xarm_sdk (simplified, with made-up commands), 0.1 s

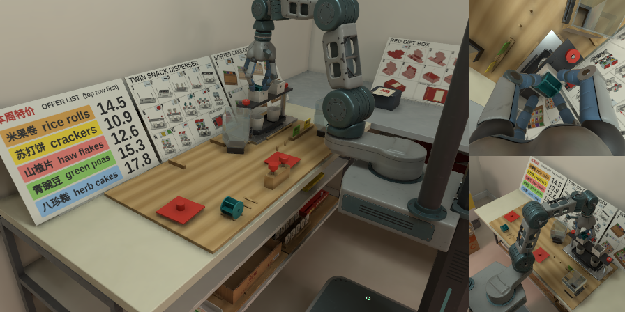R 598 -81 204, 4 0 -100, 100 -1 4, 36, tips 0 -27 158, 39 0 157, 0 28 158, -39 0 158. Base. Camera -133 1082 607, 52 -72 -45, -81 -59 2
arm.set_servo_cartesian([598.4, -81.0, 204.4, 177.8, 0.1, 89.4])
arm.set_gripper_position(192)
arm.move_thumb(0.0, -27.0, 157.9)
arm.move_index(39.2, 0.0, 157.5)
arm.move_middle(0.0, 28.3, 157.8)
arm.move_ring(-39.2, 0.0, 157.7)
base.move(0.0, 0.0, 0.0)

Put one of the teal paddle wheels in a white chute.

arm.set_servo_cartesian([598.6, -81.0, 203.7, 177.6, 0.0, 89.4])
arm.set_gripper_position(282)
arm.move_thumb(0.0, -39.4, 157.9)
arm.move_index(39.1, 0.0, 157.5)
arm.move_middle(0.0, 35.9, 157.8)
arm.move_ring(-39.2, 0.0, 158.0)
